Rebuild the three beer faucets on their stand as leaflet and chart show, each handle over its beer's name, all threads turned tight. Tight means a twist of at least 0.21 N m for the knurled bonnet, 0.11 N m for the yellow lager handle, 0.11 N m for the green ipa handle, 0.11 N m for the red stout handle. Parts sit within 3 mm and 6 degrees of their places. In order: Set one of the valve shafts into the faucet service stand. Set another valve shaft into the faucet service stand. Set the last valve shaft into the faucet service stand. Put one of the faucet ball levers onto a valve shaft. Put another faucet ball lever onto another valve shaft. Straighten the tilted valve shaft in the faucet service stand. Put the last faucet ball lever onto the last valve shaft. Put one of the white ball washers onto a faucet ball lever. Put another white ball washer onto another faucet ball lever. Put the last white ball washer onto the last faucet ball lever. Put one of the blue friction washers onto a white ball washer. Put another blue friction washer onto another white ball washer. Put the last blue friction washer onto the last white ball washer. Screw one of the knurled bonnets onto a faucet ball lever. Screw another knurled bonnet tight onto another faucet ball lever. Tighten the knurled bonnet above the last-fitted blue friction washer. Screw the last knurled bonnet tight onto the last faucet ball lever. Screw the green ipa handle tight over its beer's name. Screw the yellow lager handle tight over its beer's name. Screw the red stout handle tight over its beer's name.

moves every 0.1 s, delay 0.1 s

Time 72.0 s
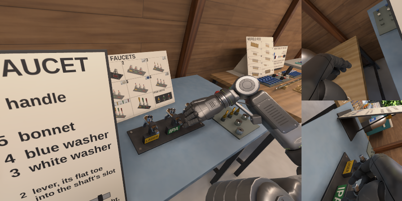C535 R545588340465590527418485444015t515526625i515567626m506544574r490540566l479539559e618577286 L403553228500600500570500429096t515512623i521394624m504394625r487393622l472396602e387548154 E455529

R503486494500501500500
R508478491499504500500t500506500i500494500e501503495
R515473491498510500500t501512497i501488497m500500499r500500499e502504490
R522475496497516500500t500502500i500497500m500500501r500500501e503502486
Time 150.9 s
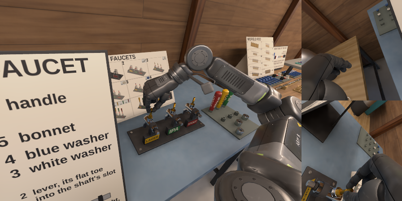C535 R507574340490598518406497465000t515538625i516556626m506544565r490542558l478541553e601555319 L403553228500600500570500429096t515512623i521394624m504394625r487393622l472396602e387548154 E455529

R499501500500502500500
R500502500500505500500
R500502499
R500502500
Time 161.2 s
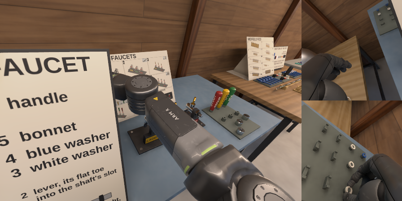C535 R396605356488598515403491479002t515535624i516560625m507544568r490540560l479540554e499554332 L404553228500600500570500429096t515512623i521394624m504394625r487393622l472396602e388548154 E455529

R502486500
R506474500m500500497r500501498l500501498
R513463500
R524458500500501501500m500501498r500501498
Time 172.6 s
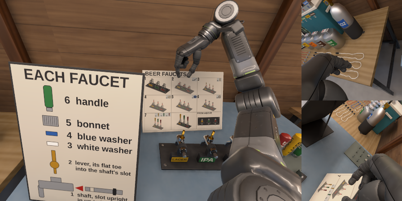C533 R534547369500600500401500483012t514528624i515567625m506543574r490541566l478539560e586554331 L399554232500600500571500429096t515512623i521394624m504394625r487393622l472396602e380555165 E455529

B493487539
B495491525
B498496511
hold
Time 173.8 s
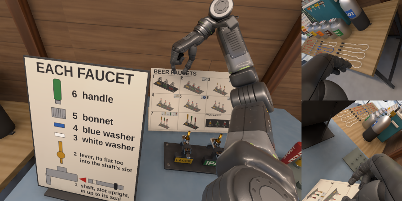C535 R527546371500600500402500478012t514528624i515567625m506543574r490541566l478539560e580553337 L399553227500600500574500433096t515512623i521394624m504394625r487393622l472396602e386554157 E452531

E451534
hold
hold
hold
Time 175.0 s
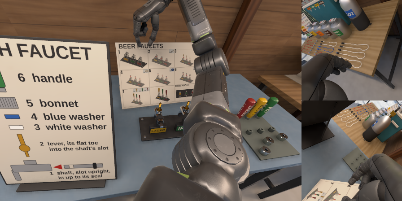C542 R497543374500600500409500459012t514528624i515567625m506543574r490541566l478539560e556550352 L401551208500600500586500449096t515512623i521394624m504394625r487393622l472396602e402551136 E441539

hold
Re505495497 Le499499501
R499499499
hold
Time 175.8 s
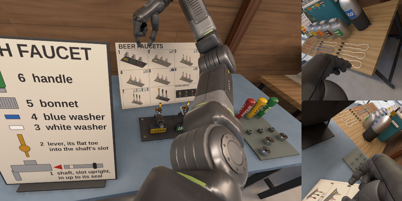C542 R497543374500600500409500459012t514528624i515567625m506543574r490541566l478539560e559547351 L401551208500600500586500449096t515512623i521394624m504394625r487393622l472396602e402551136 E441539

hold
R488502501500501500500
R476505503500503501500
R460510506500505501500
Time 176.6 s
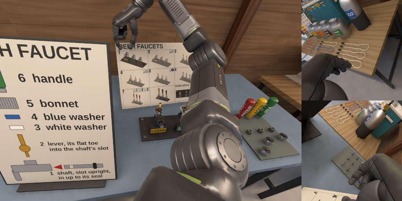C542 R475550378499600499406499466012t514528624i515567625m506543574r490541566l478539560e551545353 L401551208500600500586500449096t515512623i521394624m504394625r487393622l472396602e402551136 E441539

R445522509501506502500
R447523509501506502500
R447525509501507502500
R447527509502508502500
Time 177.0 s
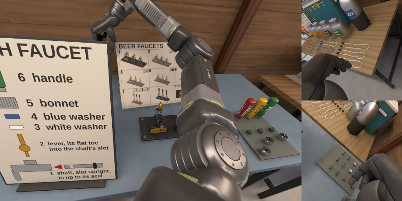C542 R454559382497600500404497474012t514528624i515567625m506543574r490541566l478539560e539543355 L401551208500600500586500449096t515512623i521394624m504394625r487393622l472396602e402551136 E441539

R448528508502508502500
R450529507503508502500
R450531506503509502500e469504499
R451532506504510502500
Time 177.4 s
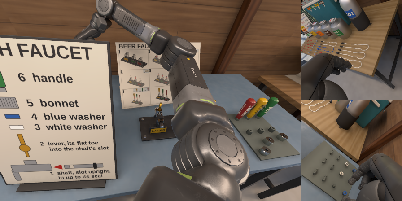C542 R433570385495600503401496484012t514528624i515567625m506543574r490541566l478539560e526545356 L401551208500600500586500449096t515512623i521394624m504394625r487393622l472396602e402551136 E441539

R452534505505511502500
R453536504506512502500
R455537502507513502500
R459541500507512502500
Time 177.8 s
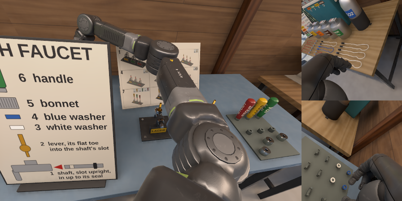C542 R414585387495599509400495499012t514528624i515567625m506543574r490541566l478539560e513548355 L401551208500600500586500449096t515512623i521394624m504394625r487393622l472396602e403551136 E441539

R466543499507511502500e476511494
R477542499505509502500e484511495
R488535499503506502500
R496520500
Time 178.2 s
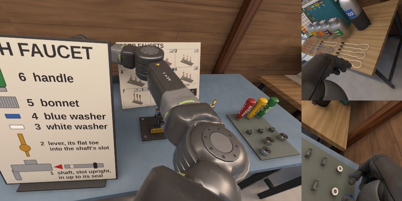C542 R402602387495598517401492513012t514528624i515567625m506543574r490541566l478539560e503552353 L401551208500600500586500449096t515512623i521394624m504394625r487393622l472396602e403551136 E441539

R500508500
hold
R501499499
hold
R501502499501500500500
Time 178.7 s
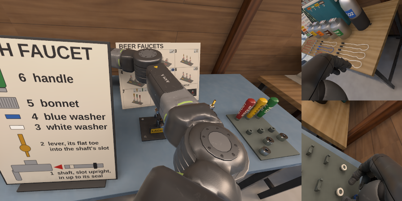C542 R401606387494598518401492514012t514528624i515567625m506543574r490541566l478539560e502555352 L401551208500600500586500449096t515512623i521394624m504394625r487393622l472396602e403551136 E441539

R502507498
R502512497
R501514498
R501511499
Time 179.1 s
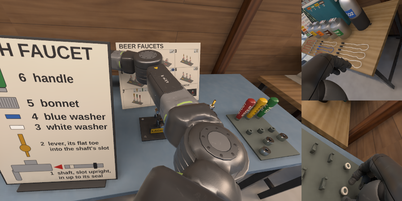C542 R401609387494598519401492514012t514528624i515567625m506543574r490541566l478539560e502556352 L401551208500600500586500449096t515512623i521394624m504394625r487393622l472396602e403551136 E441539

hold
hold
hold
Rt500504500i500495500
hold
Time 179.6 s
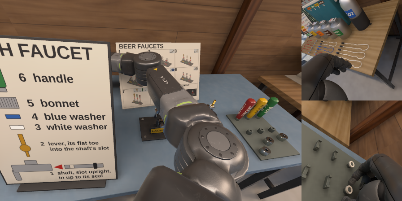C542 R401612387494598519401492514012t514528624i515567625m506543574r490541566l478539560e502557352 L401551208500600500586500449096t515512623i521394624m504394625r487393622l472396602e403551136 E441539

Ri500495500
Rt501503500i501495500
Ri501495500
Rt500503501i500500499
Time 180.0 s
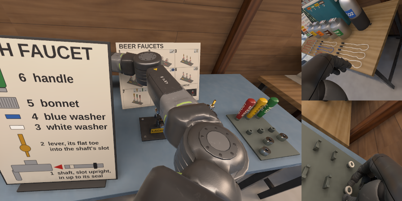C542 R401612387494598519401491514005t515533624i516562626m506544574r490541566l478539560e502557352 L401551208500600500586500449096t515512623i521394624m504394625r487393622l472396602e403551136 E441539

Rt500503500i500501499
Rt500500499i500496499
Rt500504498i501491498m500500499l501501499
Rt501507498i502487497m500500497r500500497l501500497
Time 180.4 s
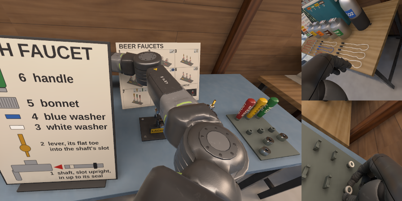C542 R401611387494598519401492514004t515534624i515561626m506544574r490541566l478539560e502557352 L401551208500600500586500449096t515512623i521394624m504394625r487393622l472396602e403551136 E441539

Rt501510497i502486496m500500497l501500497
Rm500500497r500500497l501500497
Ri502488496m500500497r500500497l501501497
Rm500500497
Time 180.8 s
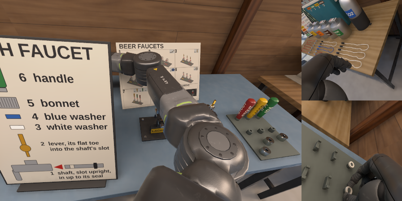C542 R401611387494598519401491514002t515535624i516560626m506544571r490541562l479539556e502557352 L401551208500600500586500449096t515512623i521394624m504394625r487393622l472396602e403551136 E441539

Rm500500497r500500497l500500498
Rm500500497l500500498
Rm500500497r500501497l500500498
R501497500
R501490500m500500497r500501498l500501499
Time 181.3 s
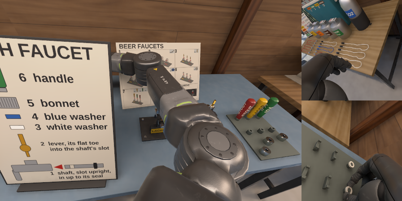C542 R401611387494598519401491514002t515535624i516560626m506544566r490541558l479540553e502557352 L401551208500600500586500449096t515512623i521394624m504394625r487393622l472396602e403551136 E441539

R502479499
R508465497500498501500
R516457495500496500500m500501499r499501499l500501499e518482505
R530457492500494501500e535481508
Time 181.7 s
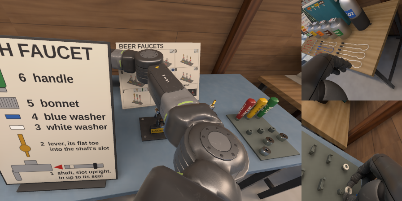C542 R402605386494598519401491513002t515534624i516559625m507544563r490542557l478541552e504555353 L401551208500600500586500449096t515512623i521394624m504394625r487393622l472396602e403551136 E441539

R542464487500493501500
R553474485500493501500
R557480483500493500500
R558486482500493500500
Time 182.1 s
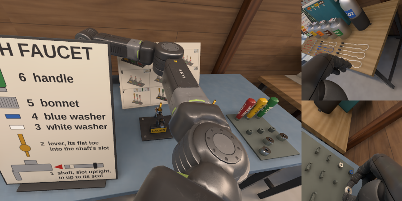C542 R417590382491598519401490504003t515534624i516559625m507545563r490542556l478542551e521549356 L401551208500600500586500449096t515512623i521394624m504394625r487393622l472396602e403551136 E441539

R557489481500493500500
R558492481500494500500
R558492481500494500500
R558493480499493499500
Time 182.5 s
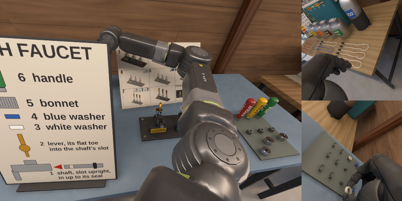C542 R439586376488597519401489495003t515534624i516559625m507545563r489542556l478542551e544551355 L401551208500600500586500449096t515512623i521394624m504394625r487393622l472396602e402551136 E441539

R557493480499493499500
R558493480499493499500
R558493480500494500500
R558492480500494500500e547514472
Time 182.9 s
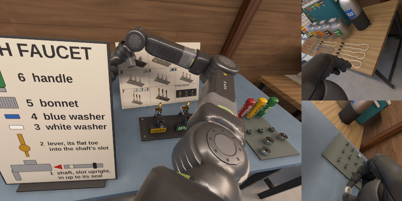C542 R462583368487598518401489487003t515534624i516559625m507545563r489542556l478542551e565555348 L401551208500600500586500449096t515512623i521394624m504394625r487393622l472396602e402551136 E441539

R557492480499494499500e543517470
R557492480499493499500e537519469
R556491480499493499500e534519466
R557491479499493499500e530520466
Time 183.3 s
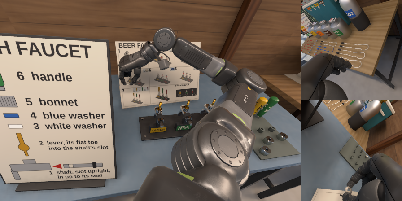C542 R485579360485597517403489478003t515534624i516559625m507545563r489542556l478542551e583560336 L401550208500600500586500449096t515512623i521394624m504394625r487393622l472396602e402550136 E441539

R556490479499493499500
R556491480499493498500
R556490480499493498500
R555489479499493499500e516518468
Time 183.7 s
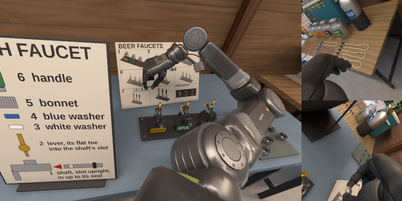C542 R507577353484598516405490470003t515534624i516559625m507545563r489542556l478542551e594569322 L401551208500600500586500449096t515512623i521394624m504394625r487393622l472396602e402551136 E441539

R555489479499493499500e512517471
R555491479499492498500e510515473
R553495480499492498500
R541504484499493499500
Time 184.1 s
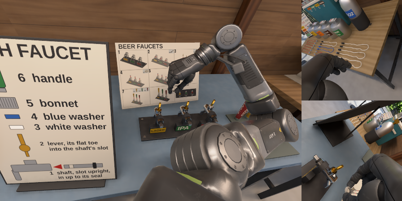C542 R529573344484598514409490460003t515534624i516559625m507545563r489542556l478542551e600576310 L401551208500600500586500449096t515512623i521394624m504394625r487393622l472396602e402551136 E441539

R527512490499494499500
R513511495
hold
R500500500
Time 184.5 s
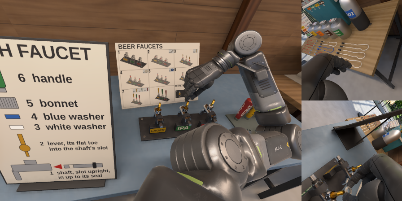C542 R542576340483598512412491453003t515534624i516559625m507545563r489542556l478542551e602580302 L401551208500600500586500449096t515512623i521394624m504394625r487393622l472396602e402551136 E441539

hold
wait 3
R498499502
hold
hold
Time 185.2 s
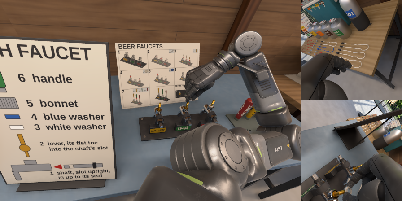C542 R542577340484598512412491453003t515534624i516559625m507545563r489542556l478542551e602580301 L401551208500600500586500449096t515512623i521394624m504394625r487393622l472396602e402551136 E441539

R499500500
hold
hold
R499500499501500499500
R498501498503500499500
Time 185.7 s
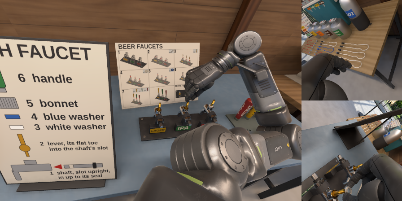C542 R542577340484598512412491453003t515534624i516559625m507545563r489542556l478542551e602580302 L401551208500600500586500449096t515512623i521394624m504394625r487393622l472396602e402551136 E441539

R498502498
R498503499
R499505500
R499506500
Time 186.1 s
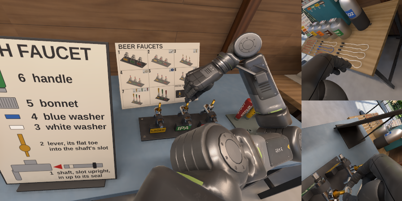C542 R542578339485598515412493453003t515534624i516559625m507545563r489542556l478542551e602581301 L401551208500600500586500449096t515512623i521394624m504394625r487393622l472396602e402551136 E441539

R499508500
R499510500
R499512500
R498512501e498509496
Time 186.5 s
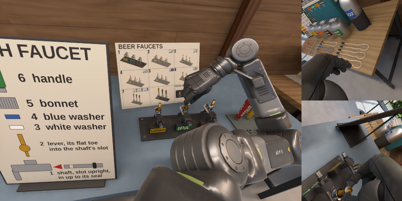C542 R542582339485598514412493453003t515534624i516559625m507545563r489542556l478542551e602583299 L401551208500600500586500449096t515512623i521394624m504394625r487393622l472396602e402551136 E441539

R498512501
R499511500t502507498i501491497r500501500
R499506500t500503499i500497499r500501500
R499502500t499500500i500501500r500499500
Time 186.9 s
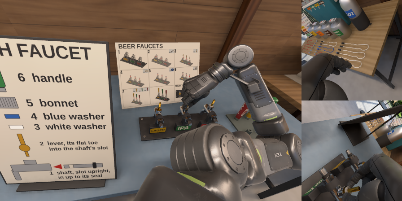C542 R542587339485598514412493453003t516534624i516559625m507545563r490543556l478542551e602585297 L401551208500600500586500449096t515512623i521394624m504394625r487393622l472396602e402551136 E441539

Rt499499500i500501500r500499500
Rt500498500i500502500
Rt500497500i500502500
Rt500495500i500505500m500500502r500500501l500499501
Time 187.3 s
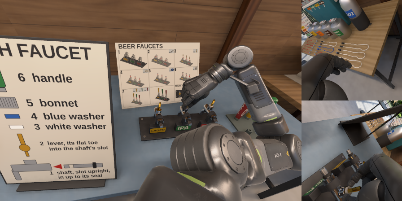C542 R542587339485598515412493453006t515532624i516562626m507545563r490542556l478542551e602586296 L401551208500600500586500449096t515512623i521394624m504394625r487393622l472396602e402551137 E441539

Rt500495500m500501504r500498503
Rt500497501m500499506r500499506l500499504
Ri499501500m500497506
Rm500499506r500500503l501499505
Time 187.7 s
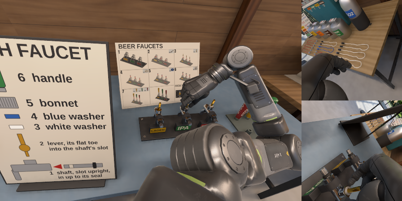C542 R542587339485598515412493453013t515527624i516566626m507544568r490540561l478540554e602586296 L401551208500600500586500449096t515512623i521394624m504394625r487393622l472396602e402551137 E441539

Rm500500505r500500502l501499504
Rm500500502r500500502l501499504
Rm499500502r500500502l500500502
Rm499500502r500500502l500500501
Rm499501503r500500502
